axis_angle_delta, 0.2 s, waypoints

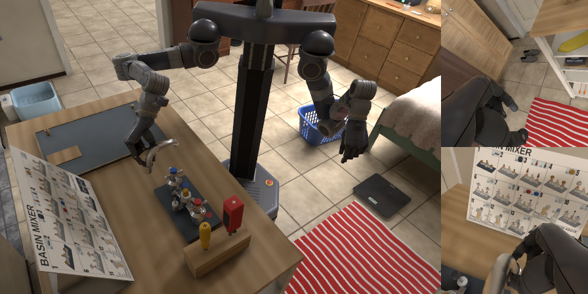R 558 -293 1020, 30 36 -88, 69 -72 -6, 6, tips 11 31 124, 16 60 125, 6 45 62, -10 43 56, -22 42 51. L 346 349 956, 0 0 -100, -100 0 0, 18, tips 15 -24 125, 15 -69 125, 6 -44 74, -10 -40 66, -22 -39 59. Base. Camera 1145 0 1693, -71 -8 -70, -16 99 4

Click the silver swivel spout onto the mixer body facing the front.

right position: 1.0 5.1 1.2; rotation: 0.73 -0.68 0.00 8.5; gripper: 0.0; thumb: 0.8 3.0 -1.2; index: 0.5 -2.6 -1.2; middle: 0.0 0.0 0.0; ring: 0.0 0.0 0.0; little: 0.0 0.0 0.0
left position: 0.0 -0.1 0.0; rotation: 0.63 0.66 -0.41 0.2; gripper: 1.7; thumb: 0.0 0.0 0.0; index: 0.0 0.1 0.0; middle: 0.0 0.1 0.0; ring: 0.0 0.0 0.0; little: 0.0 0.0 0.0
base: 0.0 0.0 0.0
